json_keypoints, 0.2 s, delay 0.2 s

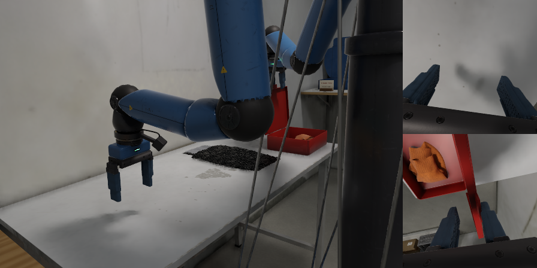R 577 -539 273, 13 -31 -94, 97 23 6, 36. L 358 281 85, 8 1 -100, -29 96 -1, 94. Base. Camera -351 575 384, 79 -58 -22, -60 -80 -5
{"right": {"points": [561.5, -502.3, 385.9, 549.7, -545.4, 271.0, 604.6, -532.7, 274.5]}, "left": {"points": [348.3, 279.5, 204.3, 341.2, 335.3, 83.9, 374.5, 226.3, 85.4]}, "base": [0.0, 0.0, 0.000]}

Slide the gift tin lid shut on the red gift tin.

{"right": {"points": [477.3, -530.6, 372.8, 480.0, -561.4, 253.5, 533.8, -548.8, 264.7]}, "left": {"points": [347.9, 279.5, 204.5, 340.8, 335.3, 84.1, 374.1, 226.2, 85.6]}, "base": [0.0, 0.1, 0.000]}
